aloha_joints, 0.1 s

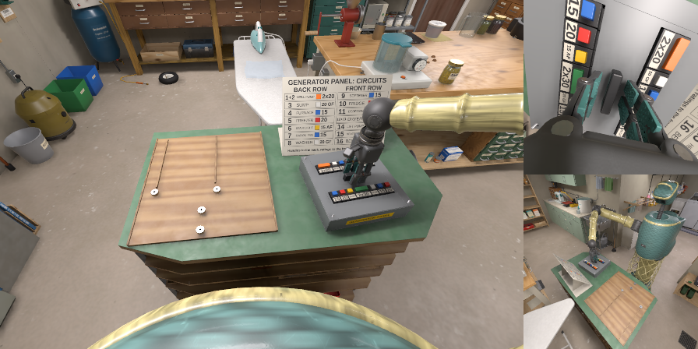R joints 119 57 46 115 -83 -66 -50, 659 -322 973, 0 0 -100, 98 19 0, 40. Torso joints 719. Base. Head -1 48. Camera 130 -3 1566, 67 -1 -74, -2 -100 0
[2.074, 0.991, 0.805, 2.007, -1.455, -1.157, -0.872, 0.36, 0.719, 0.000, 0.000, 0.000, -0.019, 0.839]

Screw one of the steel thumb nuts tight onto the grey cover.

[2.106, 0.984, 0.813, 2.015, -1.425, -1.181, -0.894, 0.36, 0.719, 0.000, 0.000, 0.000, -0.018, 0.838]
